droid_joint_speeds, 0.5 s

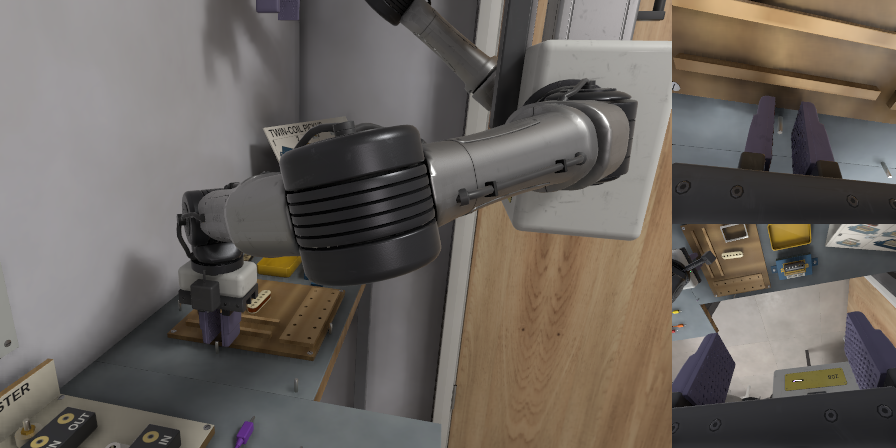R joints 129 4 -94 63 -55 106 -118, 500 30 487, 0 0 -100, 0 -100 0, 94. L joints 86 58 -104 106 83 -74 -42, 489 323 28, 0 0 -100, -100 1 0, 18. Torso joints 310. Base. Camera 211 849 381, 20 -93 -31, -97 -22 3

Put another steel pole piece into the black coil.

[0.00, 0.00, 0.00, 0.00, 0.00, 0.00, 0.00, 0.00, 0.00, 0.00, 0.00, 0.00, 0.00, 0.00, 0.00, 0.99, 0.000, 0.000, 0.000, 0.000]
